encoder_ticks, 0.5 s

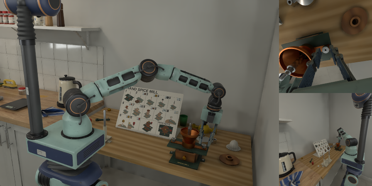R joints 41 65 -39 53 40 78 -74, 398 -528 119, 1 10 -99, 2 -99 -10, 33. Torso joints 439. Base. Camera -745 -656 706, 87 39 -29, 42 -91 3
2509,2792,1599,2647,2499,2930,1201,33,439,0,0,2048

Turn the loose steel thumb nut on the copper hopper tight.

2552,2769,1708,2648,2402,2906,531,33,440,0,0,2048
